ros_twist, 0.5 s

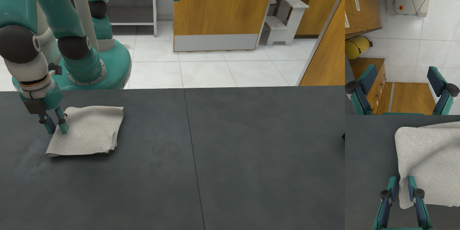R 94 -557 912, 0 0 -100, 100 -2 0, 22. L 435 -53 1090, 0 0 -100, 0 100 0, 96. Camera 368 -983 1350, 5 73 -69, 100 -5 2

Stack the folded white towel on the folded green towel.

right_twist: {linear: {x: -0.020, y: 0.002, z: 0.057}, angular: {x: 0.00, y: 0.00, z: 0.00}}
right_gripper: {position: 0.024}
left_twist: {linear: {x: 0.000, y: 0.000, z: 0.000}, angular: {x: 0.00, y: 0.00, z: 0.00}}
left_gripper: {position: 0.096}
